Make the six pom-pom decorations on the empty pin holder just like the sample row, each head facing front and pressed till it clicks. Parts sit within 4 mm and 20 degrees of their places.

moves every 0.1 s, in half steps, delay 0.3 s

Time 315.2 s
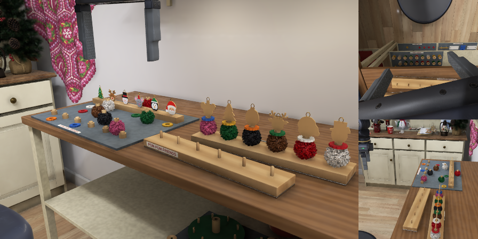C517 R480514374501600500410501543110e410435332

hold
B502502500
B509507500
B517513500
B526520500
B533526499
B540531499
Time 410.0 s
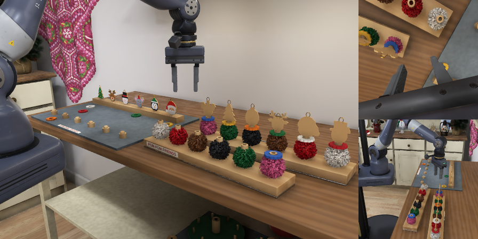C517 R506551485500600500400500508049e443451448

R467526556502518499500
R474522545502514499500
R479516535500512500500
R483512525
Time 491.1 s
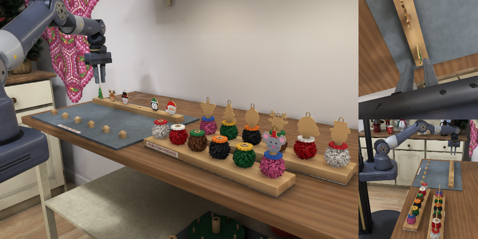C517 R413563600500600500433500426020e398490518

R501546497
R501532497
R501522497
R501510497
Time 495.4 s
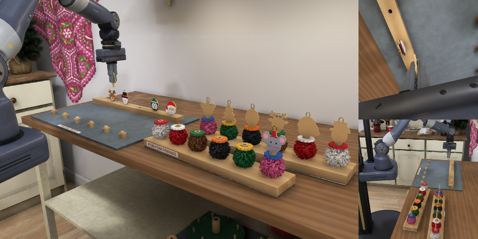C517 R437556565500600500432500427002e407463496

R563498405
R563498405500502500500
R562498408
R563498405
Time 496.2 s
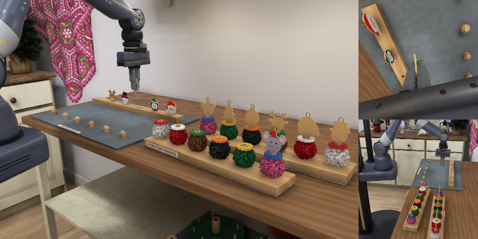C517 R465556525499600501431500427002e417451475

R561500406500502500500
R562498408
R562498408
R561500406
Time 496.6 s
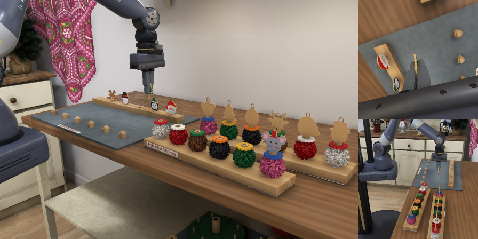C517 R479556505499600500431500427002e422450465

R561500406
R562500408499502498500
R562500408
R562500408
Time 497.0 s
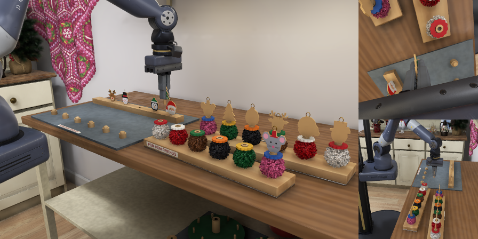C517 R493556485499600501431500428002e429450457

R561498409
R562500408
R562500408
R562500408500502500500
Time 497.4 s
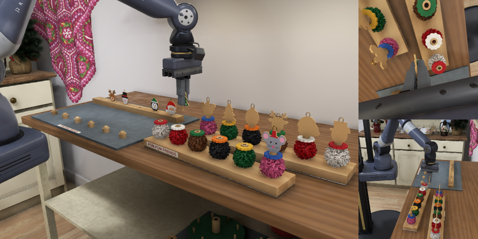C517 R507556464500600500430500429002e436454449

R559500410
R558500413
R554500421
R546504431
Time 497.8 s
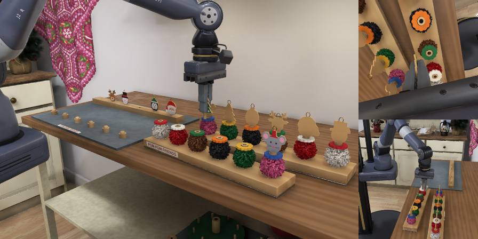C517 R521556444499600500429500429002e445460440

R540506439
R533510451
R526514462
R517514475
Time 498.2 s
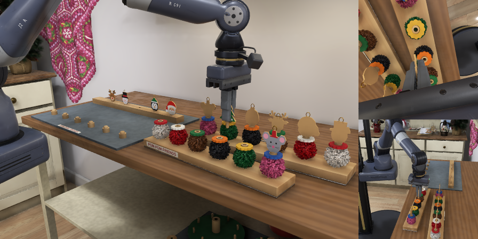C517 R532557428499600500429500429002e453469432

R510510482
R503504493
R499500498
hold
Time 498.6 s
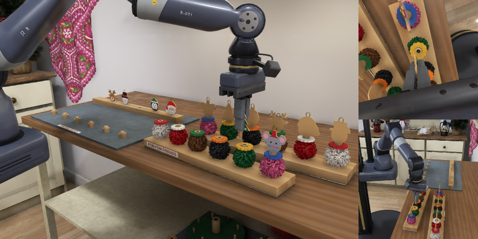C517 R538560420499600500429500429002e458476428

R498498501
hold
hold
R497498502
R496500505
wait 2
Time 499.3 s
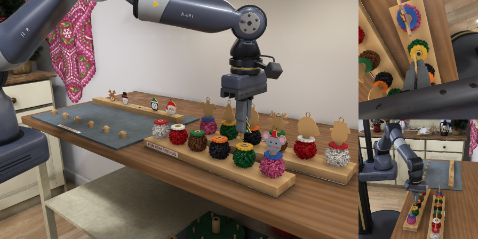C517 R538560419499600500429500429002e458477427

hold
R500500493
R503502486
R505504485
R504506488
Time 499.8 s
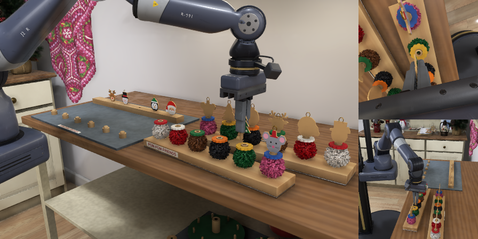C517 R538561420499600500429500429002e458477427

R500510493
R498514497
R497516499
R498516501
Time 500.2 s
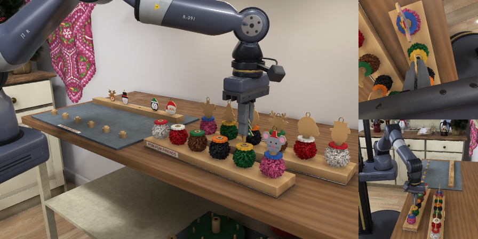C517 R539562417499600500429500429002e459479426

R498514501
R498512501
R498512501
R497516499
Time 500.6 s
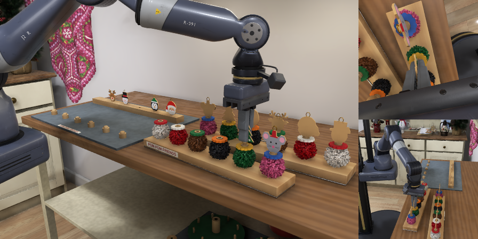C517 R539565417499600500429500429002e460480426

R497520499500502500500
R497524499
R497526499
R497530499
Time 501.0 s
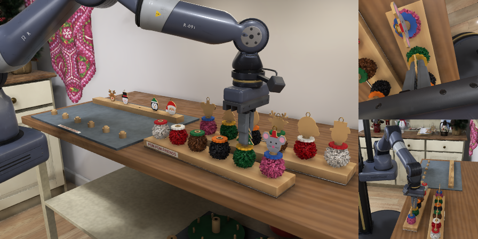C517 R540567417500600500429500429002e461481426

hold
hold
hold
R496520500
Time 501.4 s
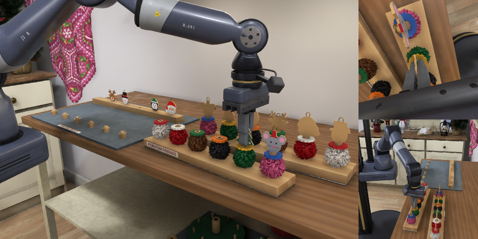C517 R540567417501600500429501430003e461481426

R496512500
R496504500
R496498500
R496494500
R498492501
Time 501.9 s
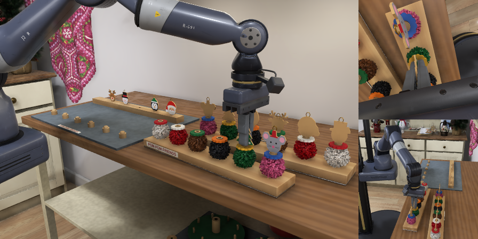C517 R540567417501600500429500430002e460481426

hold
hold
hold
R497500499
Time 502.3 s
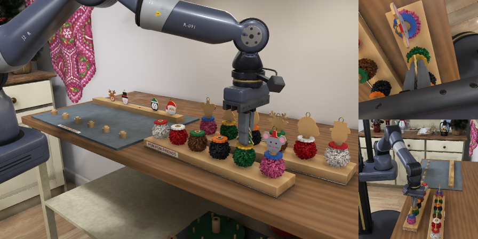C517 R540567417500600500429500430002e460481426

R497502499
hold
R497502502
hold
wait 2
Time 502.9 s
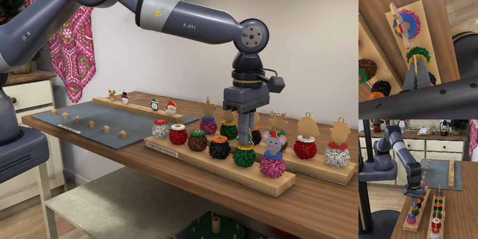C517 R540567417500600500429500430002e460481426

R497498499500500500518
hold
hold
hold
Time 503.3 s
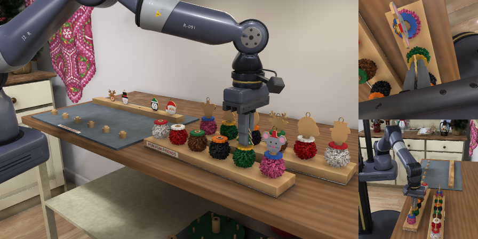C517 R540567417500600500429500430002e460481426

hold
hold
R498480501
R498458501
R498438501
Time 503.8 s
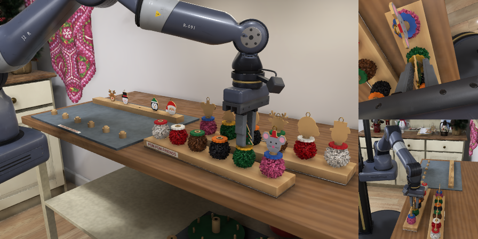C517 R539567417500600500429500430020e460481426

R498430501
R496432505
R491444515
R481460538500498500500
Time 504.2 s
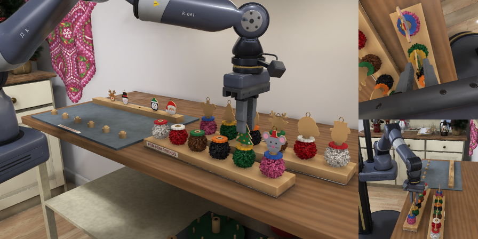C517 R539557417500600500429500430020e459478426

R469476563
R460490582
R453498594
R452502597
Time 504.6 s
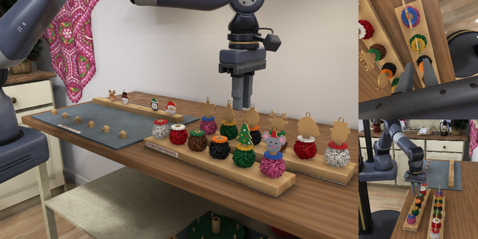C517 R537547422500600500429500429020e455472428

R451502598501498502500
R451504598
R452504597
R452504597
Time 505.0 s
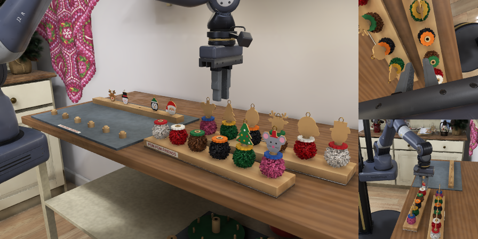C517 R528547440500600500429500429020e448463437

R452504597500498500500
R452504597
R452506597
R454510596
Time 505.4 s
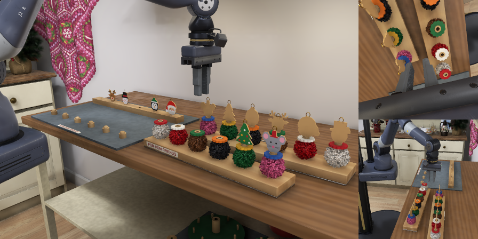C517 R518548461500600500430500429020e442458446

R453512594500498500500
R453514594
R453516594
R454518596
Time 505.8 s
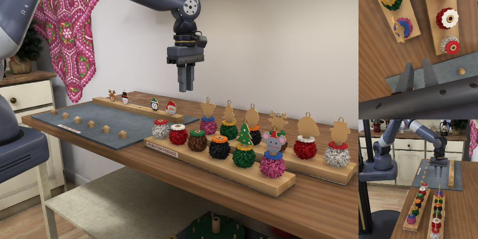C517 R508550482500600500431500428020e437456455

R454516596502498499500
R453516594
R454518591
R458516586
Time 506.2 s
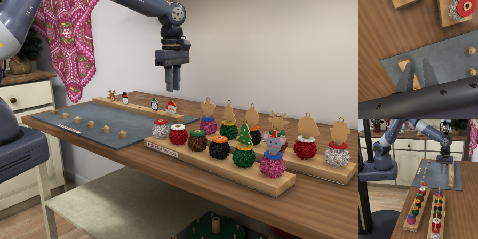C517 R497554503500600500431500427020e433457465

R462516581501498502500
R466516569
R471516559
R475516547
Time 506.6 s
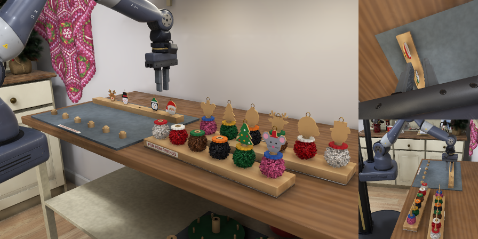C517 R486558526500600500432500427020e430460475

R480514536
R487510527
R490508518
hold
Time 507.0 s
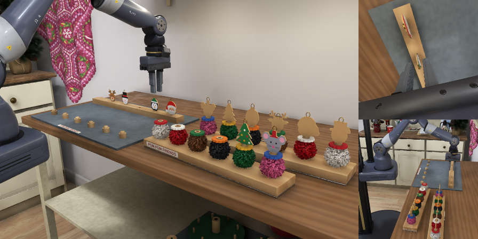C517 R481561537500600500432500426020e429464483

hold
hold
R499498498
R499498498
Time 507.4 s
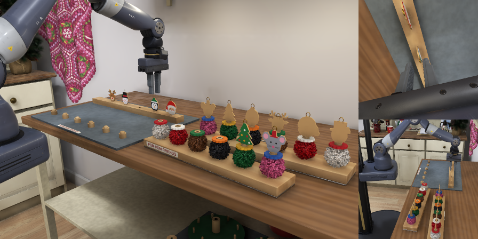C517 R479563541499600500432500426020e429466486

R500498496
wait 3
R498512494
R497526492499498498500
R497540495
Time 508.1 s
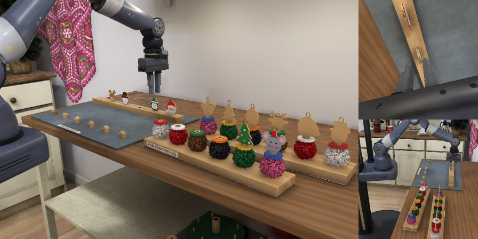C517 R479563541499600500432500426020e429466486

R498548497500500500500
R499548498
R499540498
R499530498
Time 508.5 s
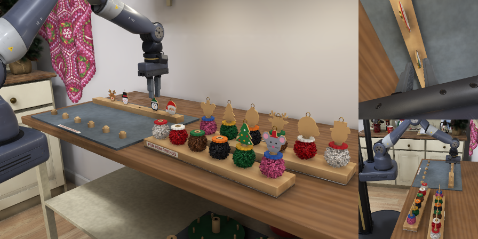C517 R479568540500600500433500426020e430467487

R499520498
R499510498
hold
hold
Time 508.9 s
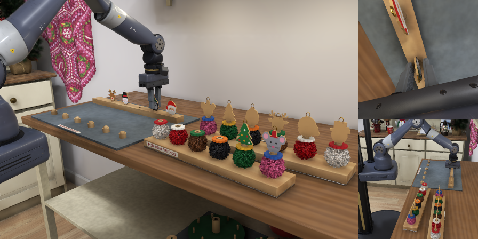C517 R479578540500600500433500426020e432472489

R499498498500500500480
hold
hold
hold
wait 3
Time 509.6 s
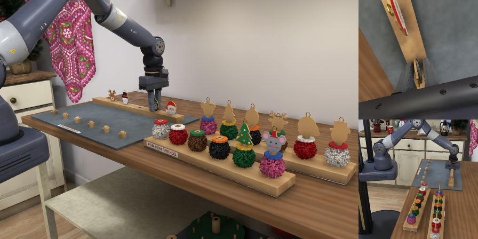C517 R479579540500600500433500426020e432472490

hold
hold
hold
R499478498
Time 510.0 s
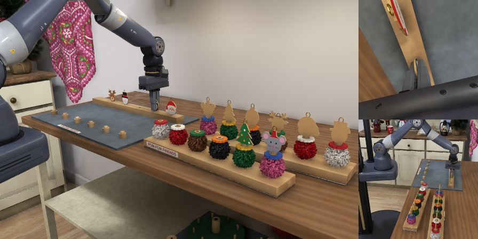C517 R479579540500600500433500426002e432472490

R501454497
R504430488
R511416476
R519418455
R526430436500502500500
R534446416
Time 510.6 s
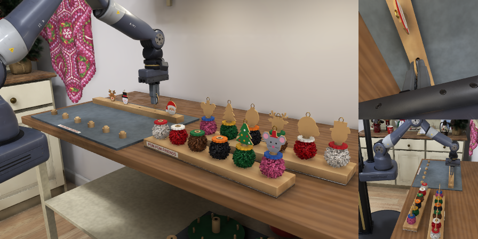C517 R479571540500600500433500426002e430468487

R539462404
R540472399500502500500
R542476398
R543478397
